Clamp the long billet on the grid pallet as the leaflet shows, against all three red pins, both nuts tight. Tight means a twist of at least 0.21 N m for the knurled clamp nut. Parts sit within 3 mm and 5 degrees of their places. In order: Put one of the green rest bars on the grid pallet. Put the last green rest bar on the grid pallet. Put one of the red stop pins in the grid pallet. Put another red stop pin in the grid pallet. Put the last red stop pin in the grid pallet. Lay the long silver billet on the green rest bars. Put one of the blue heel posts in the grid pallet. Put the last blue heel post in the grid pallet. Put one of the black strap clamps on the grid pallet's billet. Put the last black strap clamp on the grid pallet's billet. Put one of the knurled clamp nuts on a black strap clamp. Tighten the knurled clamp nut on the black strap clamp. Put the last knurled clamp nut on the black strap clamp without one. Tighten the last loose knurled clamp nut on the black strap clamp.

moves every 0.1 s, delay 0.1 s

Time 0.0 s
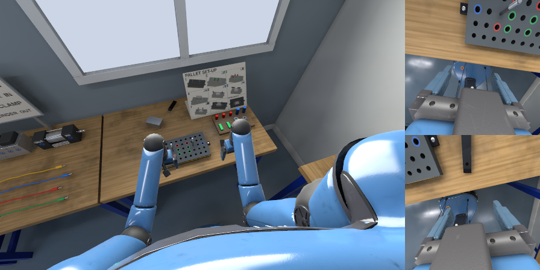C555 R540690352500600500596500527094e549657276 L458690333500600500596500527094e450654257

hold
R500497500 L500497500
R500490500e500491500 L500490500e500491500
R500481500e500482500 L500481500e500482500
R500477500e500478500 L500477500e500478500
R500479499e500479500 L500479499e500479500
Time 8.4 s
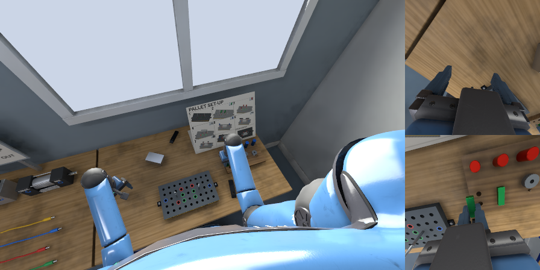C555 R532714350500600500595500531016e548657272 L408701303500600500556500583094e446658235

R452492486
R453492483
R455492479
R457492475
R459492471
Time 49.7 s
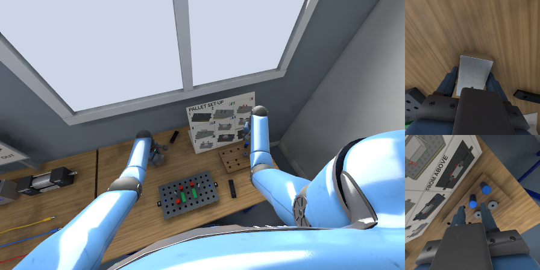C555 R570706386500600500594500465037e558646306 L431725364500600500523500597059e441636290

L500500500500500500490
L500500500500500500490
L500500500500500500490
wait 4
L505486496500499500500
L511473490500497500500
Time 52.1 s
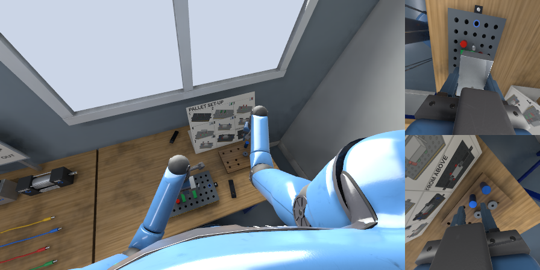C555 R570706386500600500594500465037e558646306 L483696312500600500468500595057e451657242

L503499497500499500500
hold
hold
L502512500
L504527500
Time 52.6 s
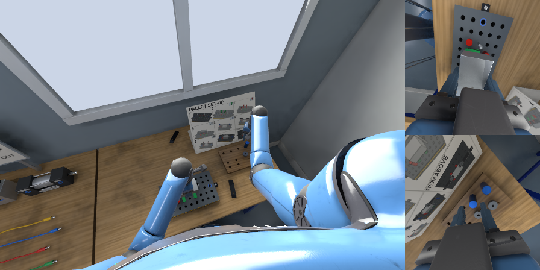C555 R570706385500600500594500465037e558646306 L484697311500600500468500595057e452657241

L503532499
L501529499
L500524500
L500518500
L499510500
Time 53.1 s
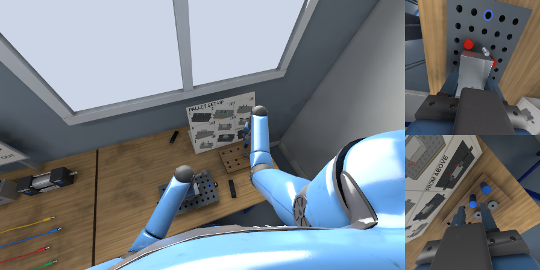C555 R570706385500600500594500465037e558646306 L485715311500600500468500595057e451657239

L498503501
L497500501
L498499501
hold
hold
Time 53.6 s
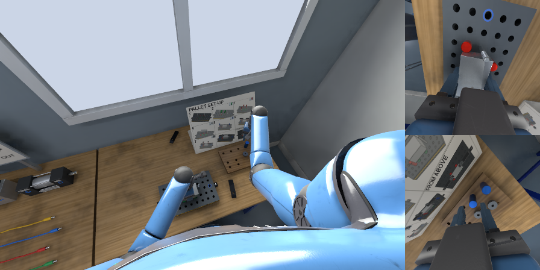C555 R570706386500600500594500465037e558646306 L484716312500600500467500595057e451657239

L500500500500500500514
L500500500500500500509
hold
hold
L499500500500500500500
hold
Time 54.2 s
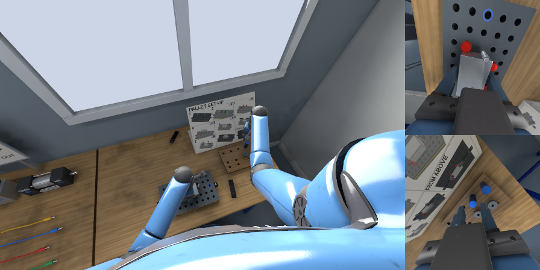C555 R570706386500600500594500465037e558646306 L484716312500600500467500595071e451657239

hold
hold
hold
hold
R501510500 L500486500
R501520501 L497475500
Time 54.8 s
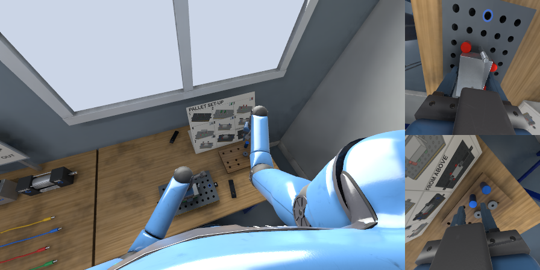C555 R570706386500600500594500465037e558646307 L484716312500600500467500595066e451657239

R501522500 L487478499
R501518500 L475486497
R500512500 L462493496
R499507500500500500463 L452496496
L448496497
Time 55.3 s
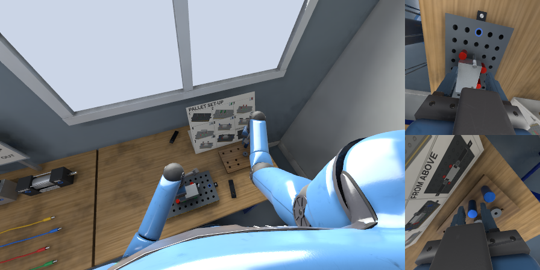C555 R570716386500600500594500465037e558645307 L473707311500600500467500595066e448658235

L448496498
L448497500
L448497502
L448497504
L448497507
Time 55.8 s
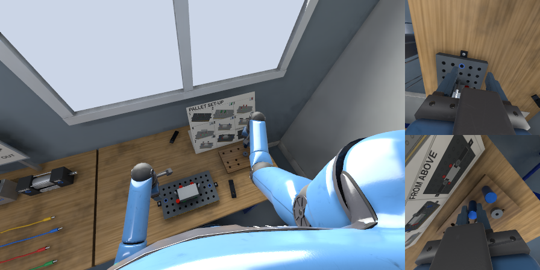C555 R570717386500600500594500465021e558645308 L442705311501600500467501595066e447658232

L448496509
L448496510
L449497513
L449496515
L450496516
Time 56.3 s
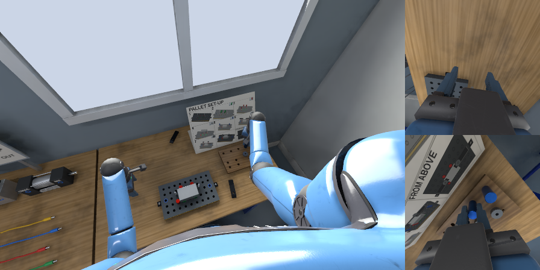C555 R570717386500600500594500465021e558645308 L417703315501600500467501595066e444657241

L452496515
L462497513
L473498510
L486498505
hold
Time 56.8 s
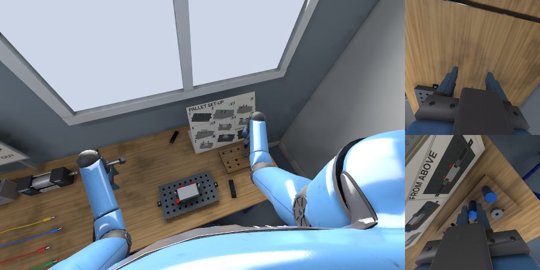C555 R570717386500600500594500465021e559645308 L394702322501600500467501595066e435654254

hold
hold
R500492499
R499483499
R492479496
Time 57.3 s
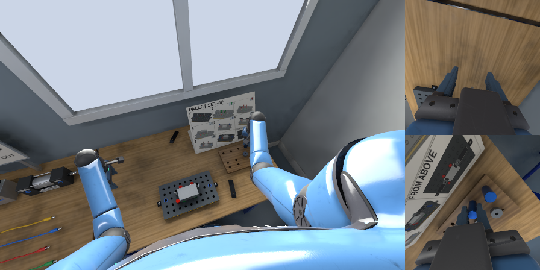C555 R570715386500600500594500465021e558645307 L393701322500600500467500595066e434654255

R482481491
R468488484
R456495479
R451499476
R450499476
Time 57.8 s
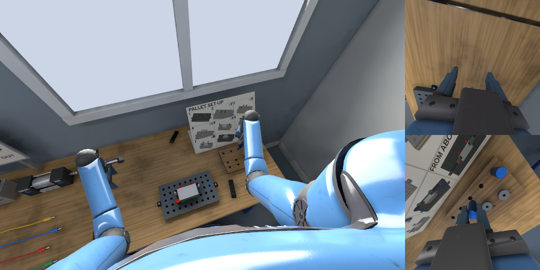C555 R554708378500600500594500465021e551651296 L393701322500600500467500595066e434654255

R450499476
R451500476
R451500476
R450500475
R451499475
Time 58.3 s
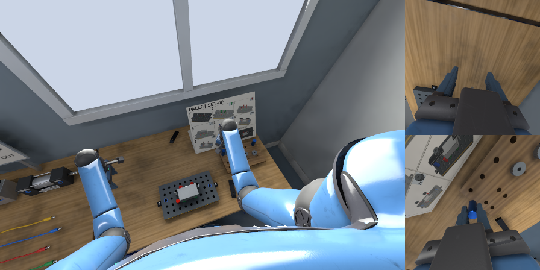C555 R529708366501600500594500465021e546654287 L393702322500600500467500595066e434654255

R451499475
R451499474
R451500473
R452500473
R453499472
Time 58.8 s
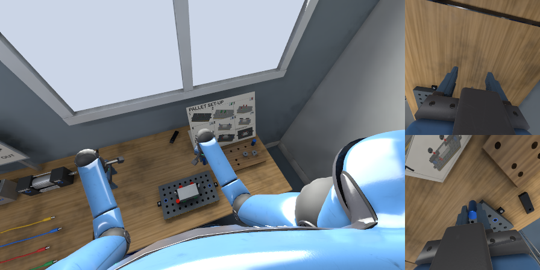C555 R503708351501600500594500465021e541655281 L393702322500600500467500595066e434654255

R453499471
R453499470
R455499468
R456499466
R458499464
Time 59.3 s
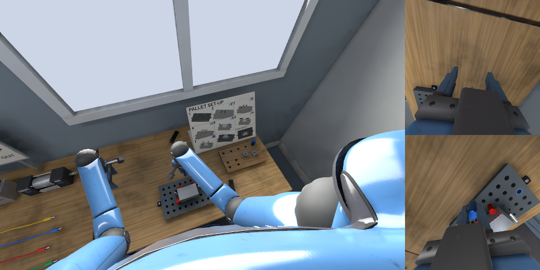C555 R475708333500600500594500465021e532654278 L393702322500600500467500595066e434654255

R461499461
R466500457
R472500456
R482501462
R493503471
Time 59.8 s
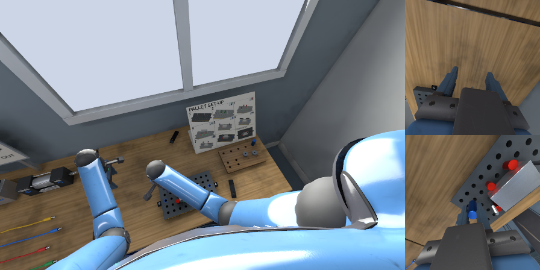C555 R456708310500600500594500465021e528654273 L393702322500600500467500595066e434654255

R499503485
R500501496
hold
hold
R500503499
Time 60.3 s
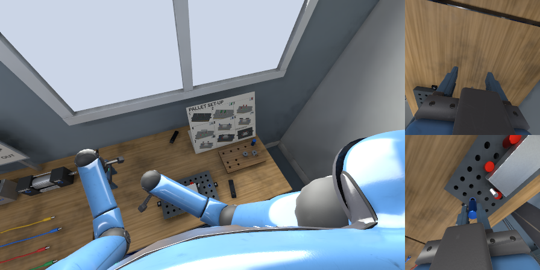C555 R455709304500600500594500465021e528654272 L393701322500600500467500595066e434654255

R500508499
R500510499
R500509500
R500507500
R500506500
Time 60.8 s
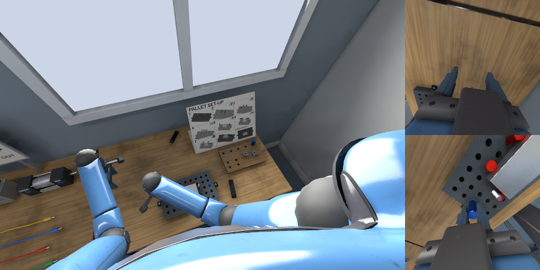C555 R455714304500600500594500465021e528654272 L393701322500600500467500595066e434654255

hold
hold
hold
R500500499500500500514
R500500500500500500510
hold
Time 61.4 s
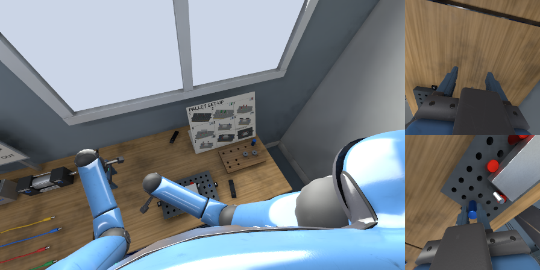C555 R455715304500600500594500465021e528654272 L393702322500600500467500595066e434654255

hold
hold
hold
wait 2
R501485500
R504470502
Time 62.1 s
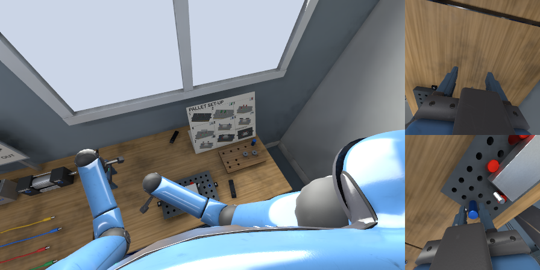C555 R455715304500600500594500465031e528654272 L393702322500600500467500595066e434654255

R511465507
R520469513500500500506
R530481520
R538493525500500499500
R543498528
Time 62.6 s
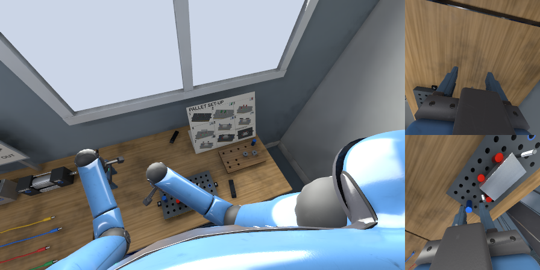C555 R466700311499600500594501465037e535656272 L393702323500600500467500595066e434654255

R545500529
R545501530
R545501530
R545501530
R545502530
